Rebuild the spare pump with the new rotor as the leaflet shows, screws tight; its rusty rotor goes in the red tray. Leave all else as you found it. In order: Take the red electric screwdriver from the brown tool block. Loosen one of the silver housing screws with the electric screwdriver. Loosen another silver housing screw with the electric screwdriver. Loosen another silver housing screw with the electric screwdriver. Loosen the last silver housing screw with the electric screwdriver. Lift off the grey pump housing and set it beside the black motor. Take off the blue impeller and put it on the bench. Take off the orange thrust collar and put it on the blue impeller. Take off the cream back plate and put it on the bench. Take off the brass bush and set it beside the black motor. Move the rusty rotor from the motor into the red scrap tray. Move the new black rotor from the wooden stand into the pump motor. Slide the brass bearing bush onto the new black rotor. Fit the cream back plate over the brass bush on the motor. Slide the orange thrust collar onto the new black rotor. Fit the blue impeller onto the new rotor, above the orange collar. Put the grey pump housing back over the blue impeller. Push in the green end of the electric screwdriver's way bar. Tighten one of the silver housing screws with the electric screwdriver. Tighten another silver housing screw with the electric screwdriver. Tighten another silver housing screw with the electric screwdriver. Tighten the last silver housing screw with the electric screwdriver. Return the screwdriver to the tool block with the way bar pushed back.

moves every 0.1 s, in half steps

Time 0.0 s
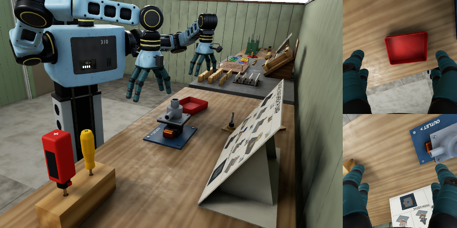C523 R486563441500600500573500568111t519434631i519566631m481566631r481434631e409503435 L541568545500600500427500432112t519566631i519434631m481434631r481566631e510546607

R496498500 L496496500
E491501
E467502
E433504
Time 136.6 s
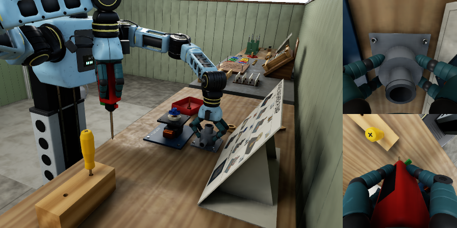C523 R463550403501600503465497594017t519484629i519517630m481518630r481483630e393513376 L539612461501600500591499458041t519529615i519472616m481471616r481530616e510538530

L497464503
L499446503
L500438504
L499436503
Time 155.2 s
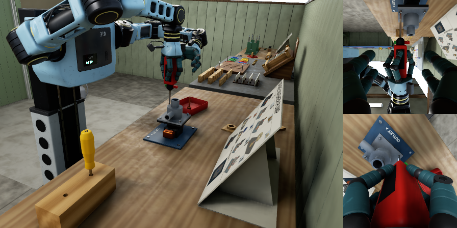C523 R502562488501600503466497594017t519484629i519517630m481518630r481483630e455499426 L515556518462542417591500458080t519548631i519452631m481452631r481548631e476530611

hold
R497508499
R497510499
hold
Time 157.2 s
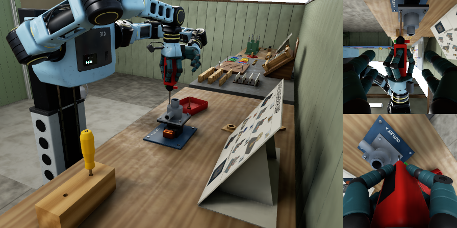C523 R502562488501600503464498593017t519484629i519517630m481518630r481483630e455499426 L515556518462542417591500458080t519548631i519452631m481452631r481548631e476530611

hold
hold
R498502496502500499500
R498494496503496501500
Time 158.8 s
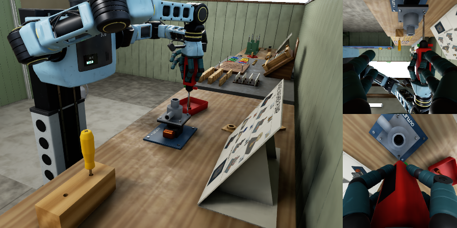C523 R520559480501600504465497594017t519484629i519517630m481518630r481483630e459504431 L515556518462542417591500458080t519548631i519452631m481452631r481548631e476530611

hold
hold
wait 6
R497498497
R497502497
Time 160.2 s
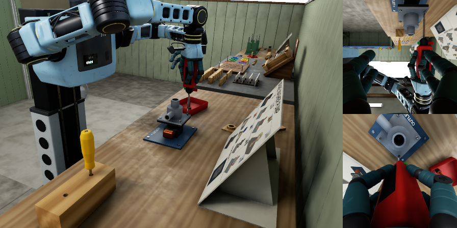C523 R520561480501600504465497594017t519484629i519517630m481518630r481483630e459505430 L515556518462542417591500458080t519548631i519452631m481452631r481548631e476530611

hold
R499510498
hold
hold
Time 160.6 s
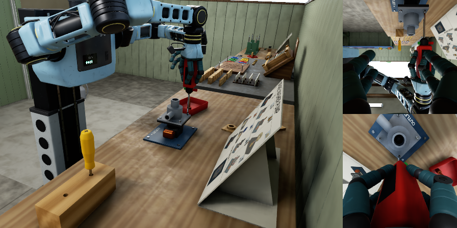C523 R520561480501600504465497594017t519484629i519517630m481518630r481483630e459505431 L515556518462542417591500458080t519548631i519452631m481452631r481548631e476530611

hold
R497510499
hold
R497510499
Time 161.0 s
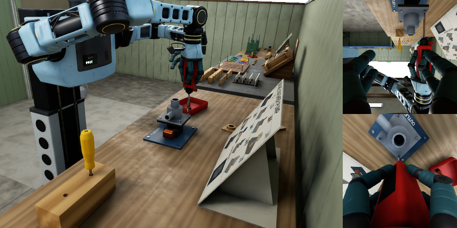C523 R520561480501600504465497594017t519484629i519517630m481518630r481483630e459505431 L515556518462542417591500458080t519548631i519452631m481452631r481548631e476530611

hold
R497512499
hold
hold
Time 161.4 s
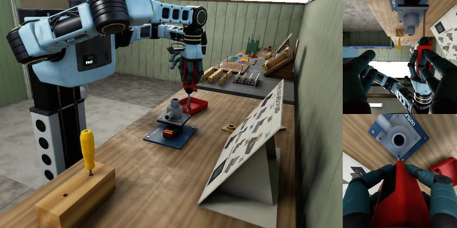C523 R520562480502600504465497594017t519484629i519517630m481518630r481483630e459505431 L515556518462542417591500458080t519548631i519452631m481452631r481548631e476530611

hold
R499512498
hold
hold
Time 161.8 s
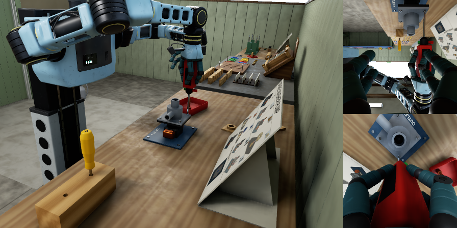C523 R520562480501600504465497594017t519484629i519517630m481518630r481483630e459505431 L515556518462542417591500458080t519548631i519452631m481452631r481548631e476530611

R497512499
hold
R497512499
hold
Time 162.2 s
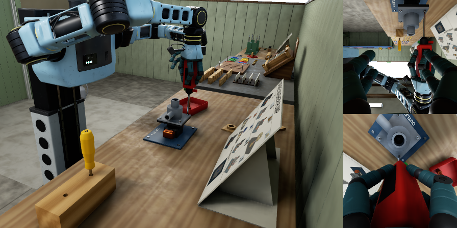C523 R520562480501600504465497594017t519484629i519517630m481518630r481483630e459505431 L515556518462542417591500458080t519548631i519452631m481452631r481548631e476530611

hold
hold
Rt499528484m500456468r500543470
hold
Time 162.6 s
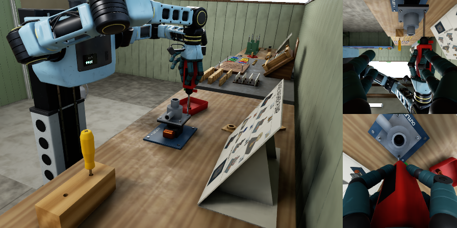C523 R520562480501600504465497594017t520484629i519517630m481518630r481483630e459505431 L515556518462542417591500458080t519548631i519452631m481452631r481548631e476530611

hold
Rr500543468
hold
hold
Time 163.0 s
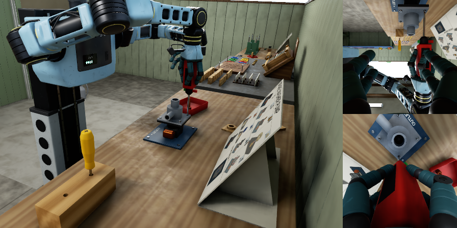C523 R520562480501600504464497593017t520484629i519517630m481518630r481483630e459505431 L515556518462542417591500458080t519548631i519452631m481452631r481548631e476530611

hold
hold
hold
hold
hold
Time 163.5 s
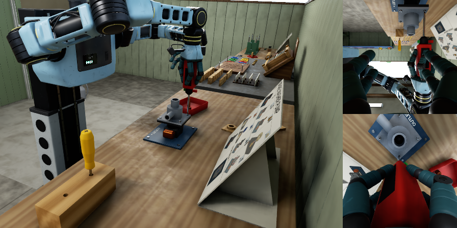C523 R520562480501600503463497593017t519484629i519517630m481518630r481483630e459505431 L515556518462542417591500458080t519548631i519452631m481452631r481548631e476530611

hold
R498500496501502502500
R498492496501498502500
R498486496500494500500
R497480493502490499500
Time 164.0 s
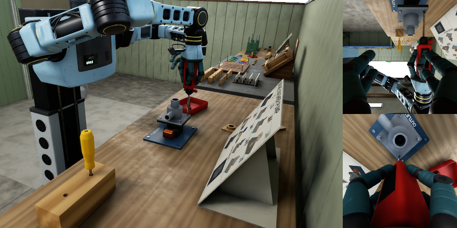C523 R521562480500600504460497592017t520484629i519517630m481518630r481483630e459506431 L515556518462542417591500458080t519548631i519452631m481452631r481548631e476530611

R490472483500496500500
R483472466500504500500
R475478445500512500500
R470484428500514500500
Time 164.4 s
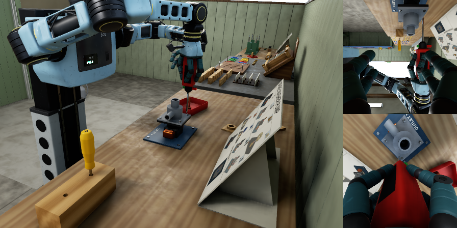C523 R519559475501600504461497592017t520484629i519517630m481518630r481483630e457503425 L515556518462542417591500458080t519548631i519452631m481452631r481548631e476530611

R464488426500512500500
R464494435
R469500455
R478506470
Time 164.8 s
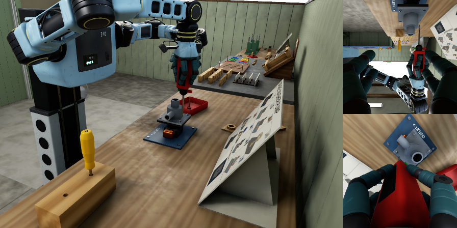C523 R513558463502600504466497594017t520484629i519517630m481518630r481483630e451501414 L515556518462542417591500458080t519548631i519452631m481452631r481548631e476530611

R487506486
hold
hold
hold
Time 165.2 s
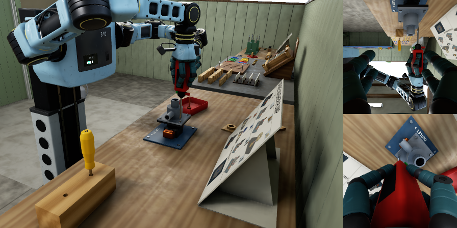C523 R512559461501600504466497594017t520484629i519517630m481518630r481483630e450501412 L515556518462542417591500458080t519548631i519452631m481452631r481548631e476530611

hold
R497498499
R497500499
R497502499
R497506499
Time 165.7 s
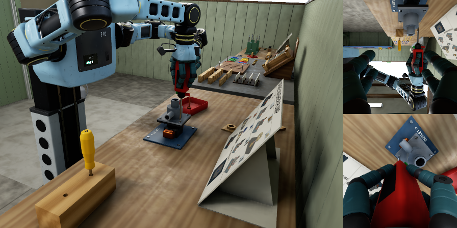C523 R512560461501600504465497594017t520484629i519517630m481518630r481483630e451502412 L515556518462542417591500458080t519548631i519452631m481452631r481548631e476530611

R497510499
R496514500
R495510498
hold
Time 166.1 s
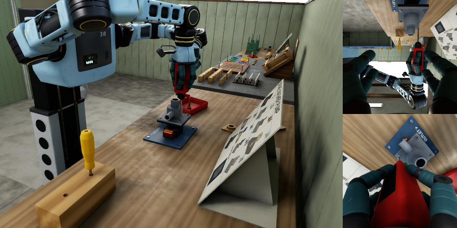C523 R512561461502600504465497594017t520484629i519517630m481518630r481483630e451502412 L515556518462542417591500458080t519548631i519452631m481452631r481548631e476530611

hold
R499510498
hold
hold
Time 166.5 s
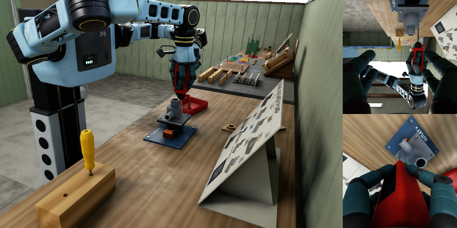C523 R512561461502600504465497594017t520484629i519517630m481518630r481483630e451502412 L515556518462542417591500458080t519548631i519452631m481452631r481548631e476530611

hold
hold
R497510497
hold
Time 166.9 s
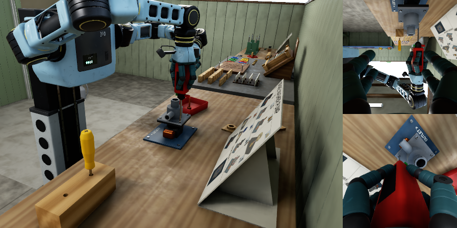C523 R512561461501600504465497594017t520484629i519517630m481518630r481483630e451502412 L515556518462542417591500458080t519548631i519452631m481452631r481548631e476530611

R497510497
hold
R499512498
hold
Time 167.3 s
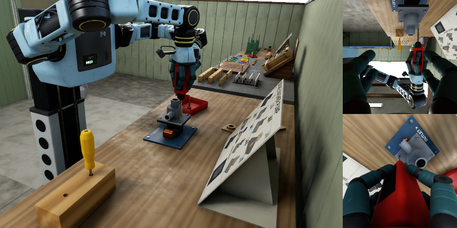C523 R512562461502600504465497594017t520484629i519517630m481518630r481483630e451502412 L515556518462542417591500458080t519548631i519452631m481452631r481548631e476530611

hold
hold
R497512497
R497512497
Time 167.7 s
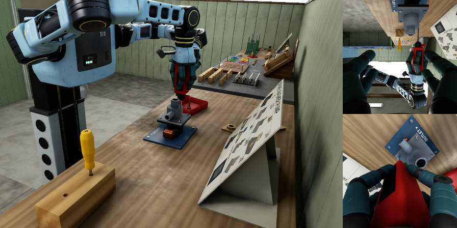C523 R512562461501600504465497594017t520484629i519517630m481518630r481483630e451502412 L515556518462542417591500458080t519548631i519452631m481452631r481548631e476530611

hold
hold
R499512498
hold
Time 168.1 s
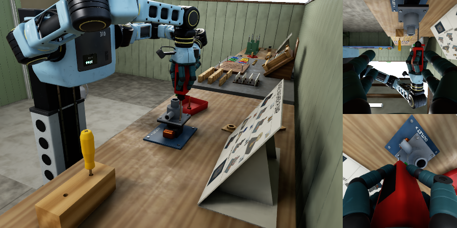C523 R512562461502600504465497594017t520484629i519517630m481518630r481483630e451503412 L515556518462542417591500458080t519548631i519452631m481452631r481548631e476530611

hold
hold
hold
hold
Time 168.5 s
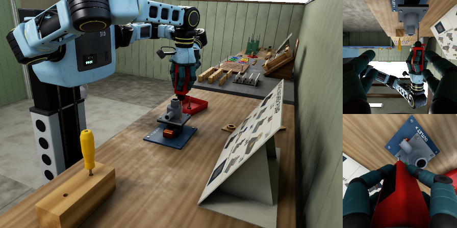C523 R512562461501600504465497594017t520484629i519517630m481518630r481483630e451503412 L515556518462542417591500458080t519548631i519452631m481452631r481548631e476530611

R497510497
hold
hold
hold
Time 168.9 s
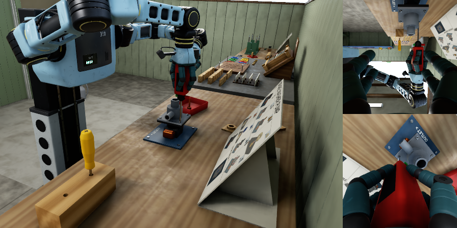C523 R512562461501600504465497594017t520484629i519517630m481518630r481483630e451503412 L515556518462542417591500458080t519548631i519452631m481452631r481548631e476530611

hold
hold
hold
hold
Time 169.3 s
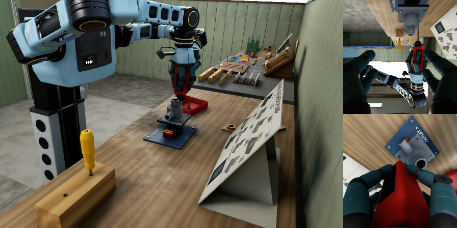C523 R512562462501600503464497593017t519484629i519517630m481518630r481483630e451503412 L515556518462542417591500458080t519548631i519452631m481452631r481548631e476530611

hold
hold
R498500496501500502500
R498492496501496502500
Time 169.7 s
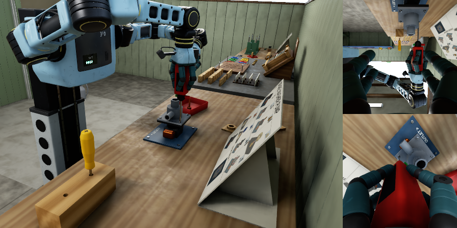C523 R512562461501600504462497593017t519484629i519517630m481518630r481483630e451503412 L515556518462542417591500458080t519548631i519452631m481452631r481548631e476530611

R499486498501492502500
R499478498500490500500 L496496495
R497464499 L486496478
R494452501500502500500 L474496457
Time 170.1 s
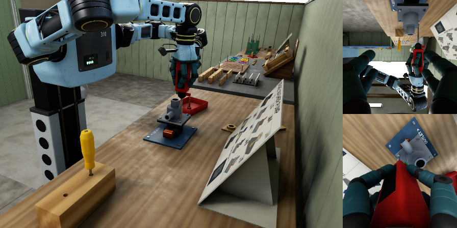C523 R512559461500600504458497591017t520484629i519517630m481518630r481483630e451502412 L514556516462542417591500458080t519548631i519452631m481452631r481548631e476530611

R487438499500510500500e488472508 L464498431
R473428499500516500500e478464501 L459498413
R444432497500512500500e464460483 L454498402
R418446498 L452498399
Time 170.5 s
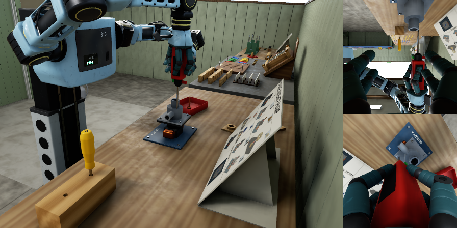C523 R507548461501600504465497593017t520484629i519517630m481518630r481483630e447496412 L508556501462542418591500458080t519548631i519452631m481452631r481548631e481532608

R407462498500502500500 L453496405
R411470498 L457496414e547512463
R429478499 L464496431
R447482500 L474498446
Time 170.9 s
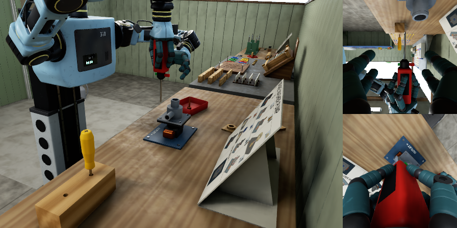C523 R493543461502600504465497594017t520484629i519517630m481518630r481483630e439492405 L501556486462542418591500458080t519548631i519452631m481452631r481548631e490535602

R470488501 L483498468
hold
R492496501
hold
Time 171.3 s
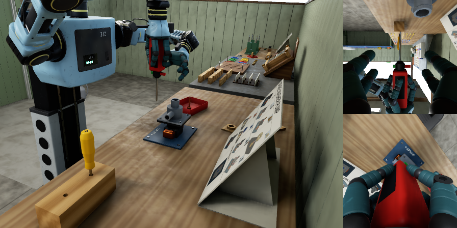C523 R490543461501600504465497594017t520484629i519517630m481518630r481483630e437491404 L500556483462542418591500458080t519548631i519452631m481452631r481548631e492535600

L497498499502500499500
R497496497
hold
hold
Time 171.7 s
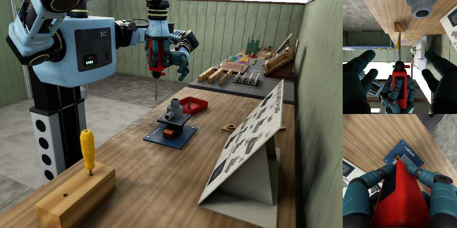C523 R490543461501600504465497594017t520484629i519517630m481518630r481483630e437491404 L500556483462543418591500458080t519548631i519452631m481452631r481548631e492535600

L486496478
L473496455
L462496430
L457496419497500499500
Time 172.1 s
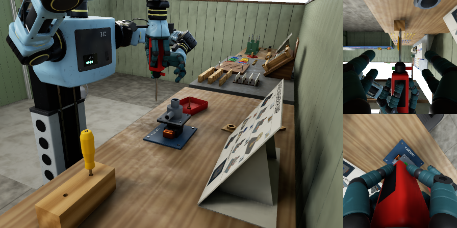C523 R490543461501600504465497594017t520484629i519517630m481518630r481483630e437491404 L496556475462543418591500458080t519548631i519452631m481452631r481548631e496536595

L460496426
L465496441
L467496471
L467498495
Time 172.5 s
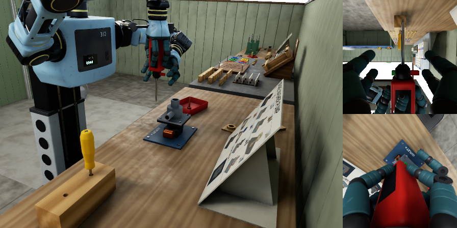C523 R490543461501600504465497594017t520484629i519517630m481518630r481483630e437491404 L490556466462542418591500458080t519548631i519452631m481452631r481548631e502537587

L467498510
L469498514
L477498508r500496501
L491498504
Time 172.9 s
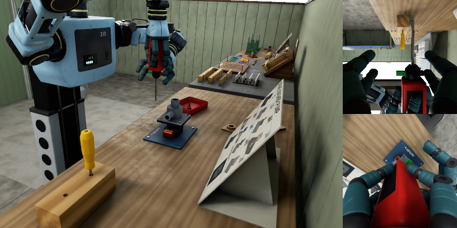C523 R490543461501600504465497594017t520484629i519517630m481518630r481483630e437491404 L486556468463542417591499459080t519548631i519452631m481452631r481552631e501537589

L514498502
L536496508r500494501
L551498534r500494500
R496496495 L556498565r500499500
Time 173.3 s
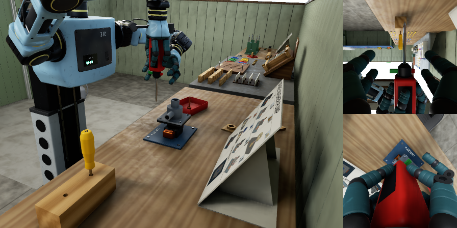C523 R490543461501600504465497594017t520484629i519517630m481518630r481483630e437491404 L492556471462542418591500458080t519548631i519452631m481452631r481547631e500537591

R487498471 L556498591
R476500441 L553496603
R467502407 L550496607
R463504389 L550498607
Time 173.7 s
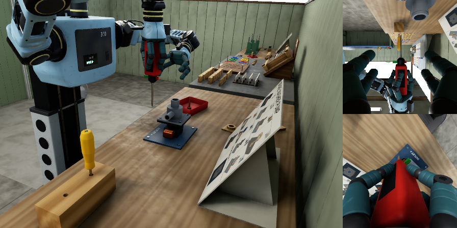C523 R486544450501600504465497594016t521485628i519517630m481516630r481483630e431493397 L502556490463542417591499459080t519548631i519452631m481452631r481547631e489535602

R461506379m500459470r500543469 L548498608
R459506380 L548498608
R460506382 L544498603
R460506382e422536454 L539496592
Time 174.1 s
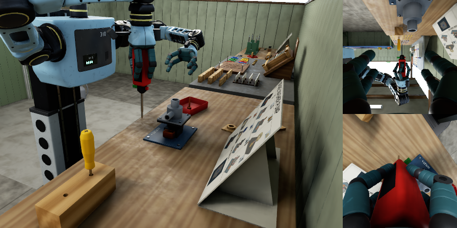C523 R480545429501600504465496594016t521485628i519517630m481516630r481483630e418499385 L511556508463542417591499459080t519548631i519452631m481452631r481547631e480531609

R462506381e424534462 L531496574
R459506380 L522498554
R459506380 L511498530
R459504380 L504498514
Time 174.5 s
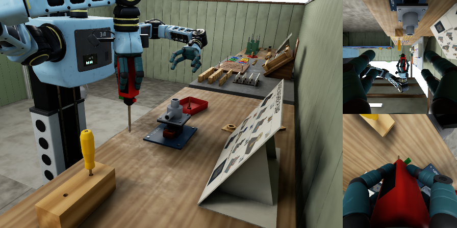C523 R473547408501600505465496594016t521485628i519517630m481516630r481483630e404507379 L515556517462542417591499458080t519548631i519452631m481452631r481547631e476530611

R461506379
R462506381
R462506381498502501500
R460506382
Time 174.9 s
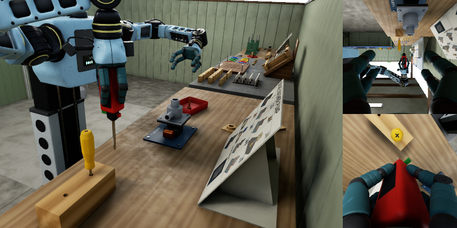C523 R467549386501600505465496594016t521485628i519517630m481516630r481483630e394514376 L515556517462542417591500458080t519548631i519452631m481452631r481547631e476530611

R459506380
R458506383
R448514394
R435524413
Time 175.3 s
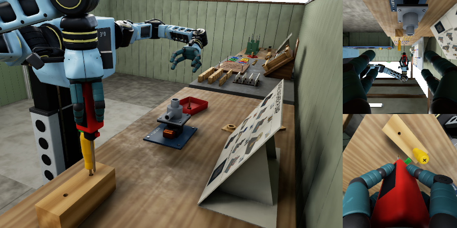C523 R459552366501600505466496594016t521485628i519517630m481516630r481483630e387519375 L515556517462542417591500458080t519548631i519452631m481452631r481547631e476530611

R425534450
R424538486
R437534511
R454524519
